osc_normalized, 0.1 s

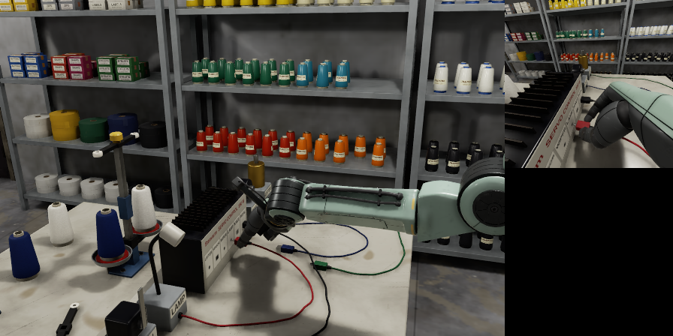R 773 -124 60, 60 0 -80, -1 -100 0, 5, tips 20 38 149, 21 70 150, 8 54 76, -14 52 67. Camera 316 767 599, 41 -84 -34, -90 -43 -3

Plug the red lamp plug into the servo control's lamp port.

[0.014, 0.000, 0.004, 0.000, 0.002, -0.014, 1.00, 0.000, 0.000, 0.000, 0.000, 0.000, 0.000, 0.000, 0.000, 0.000, 0.000, 0.000, 0.000]
